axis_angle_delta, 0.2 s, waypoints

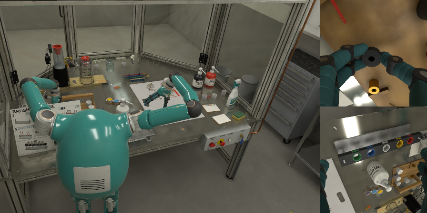R 244 -380 343, 4 41 -91, -20 90 39, 126, tips 0 -75 146, 12 74 147, -12 74 147. L 561 288 63, 1 -1 -100, 95 -30 1, 14, tips 0 15 144, 12 -16 146, -12 -16 146. Base. Camera -1117 -80 1334, 79 -19 -58, -16 -98 11

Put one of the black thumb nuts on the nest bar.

right position: 0.0 0.0 0.0; thumb: 0.0 0.0 0.0; index: 0.0 0.0 0.0; middle: 0.0 0.0 0.0
left position: -1.8 -4.4 1.4; rotation: 0.45 0.89 0.00 0.5; gripper: 0.0; thumb: 0.0 -2.9 -1.6; index: 0.0 2.5 -1.1; middle: 0.0 2.5 -1.1
base: 0.0 0.0 0.0
